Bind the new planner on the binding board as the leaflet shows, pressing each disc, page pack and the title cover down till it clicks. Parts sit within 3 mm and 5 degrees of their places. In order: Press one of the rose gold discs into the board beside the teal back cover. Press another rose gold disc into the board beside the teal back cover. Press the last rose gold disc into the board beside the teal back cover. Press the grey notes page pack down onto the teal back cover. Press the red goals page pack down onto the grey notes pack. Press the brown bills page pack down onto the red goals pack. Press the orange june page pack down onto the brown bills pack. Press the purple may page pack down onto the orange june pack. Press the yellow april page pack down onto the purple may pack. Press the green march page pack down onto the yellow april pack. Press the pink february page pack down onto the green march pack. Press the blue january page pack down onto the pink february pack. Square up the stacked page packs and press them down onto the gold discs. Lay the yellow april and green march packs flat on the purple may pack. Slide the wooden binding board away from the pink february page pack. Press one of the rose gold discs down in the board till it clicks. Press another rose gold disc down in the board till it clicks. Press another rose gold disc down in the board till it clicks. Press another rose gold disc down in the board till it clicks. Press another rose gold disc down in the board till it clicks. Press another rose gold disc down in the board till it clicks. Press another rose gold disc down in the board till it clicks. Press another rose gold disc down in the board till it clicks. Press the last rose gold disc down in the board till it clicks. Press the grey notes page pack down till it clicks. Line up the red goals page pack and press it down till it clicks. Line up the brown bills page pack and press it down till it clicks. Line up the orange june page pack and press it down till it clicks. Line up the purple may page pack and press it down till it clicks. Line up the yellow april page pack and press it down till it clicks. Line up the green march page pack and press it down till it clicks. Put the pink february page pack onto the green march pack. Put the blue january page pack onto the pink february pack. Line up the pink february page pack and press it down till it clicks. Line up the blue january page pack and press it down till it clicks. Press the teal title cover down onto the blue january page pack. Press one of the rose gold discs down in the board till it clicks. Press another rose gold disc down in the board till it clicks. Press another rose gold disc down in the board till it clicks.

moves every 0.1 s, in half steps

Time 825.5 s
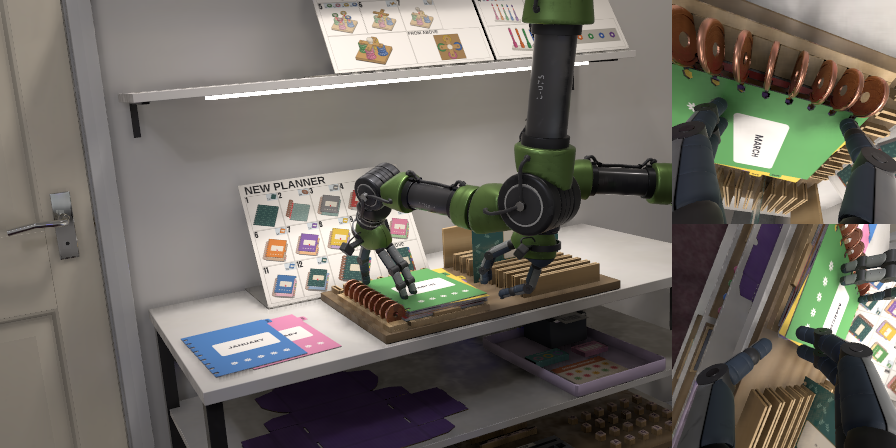C512 R573608602441574533435433536026t500478646i512521647m488521646e680556584 L519610622519598509443503582126t500573645i512431648m488429647e579555542

hold
Lt500497502
Li500502500
L501506494
L497506492i500501500
L494506493
Li500501500
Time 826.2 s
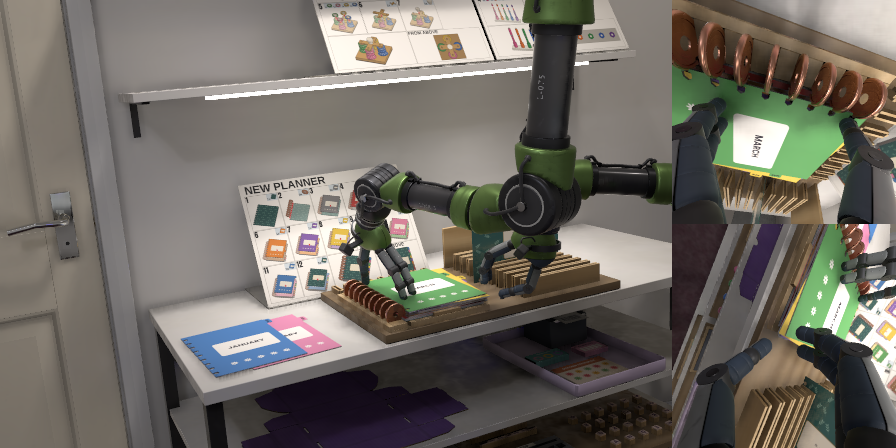C512 R573608602441574533435433536026t500478646i512521647m488521646e680556584 L518610622519598510444503583126t500572646i512430647m488429647e579555541

Li500501500
L498506495
Li500501501
hold
Li500501501
Lt500498500
Lt500499500
hold
L502500496i500501500
L503496499
L506488501
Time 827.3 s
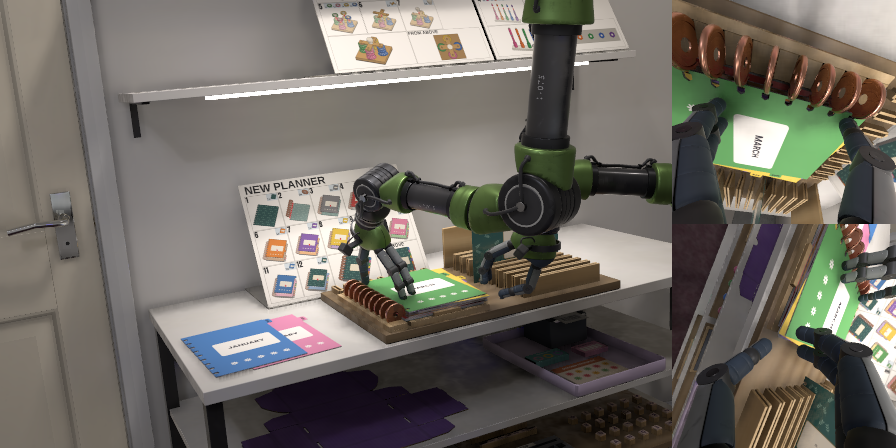C512 R572608602441574533435433536026t500478646i512521647m488521646e680556584 L518610622519598510444503583126t500572646i512430647m488429647e579555541

L509478504i500499500
L508472510496506500500
L505470518491514500500t500501500
L495474524486524502500
L489480528481530502500
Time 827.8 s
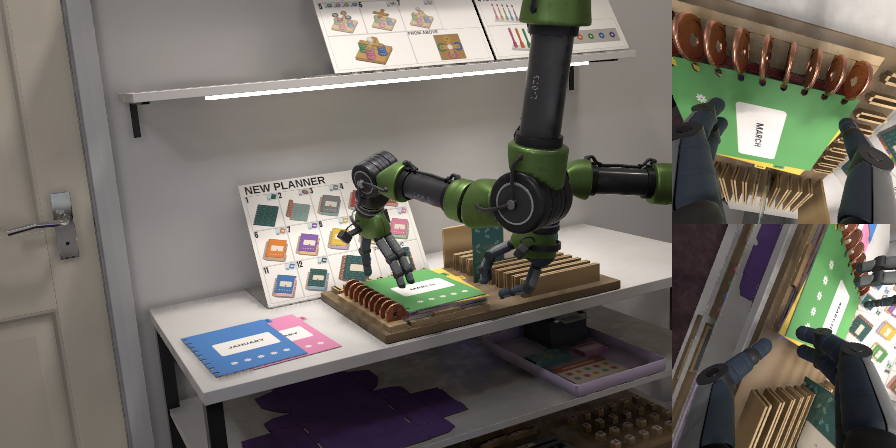C512 R572608602441574533435433536026t500478646i512521647m488521646e680556584 L518605625519598503451507587126t500572646i512429647m488429647e577555545

L483484532479534503500
L482486534479536503500
L485490533479534503500
L488496530481530502500
L494504523488520501500
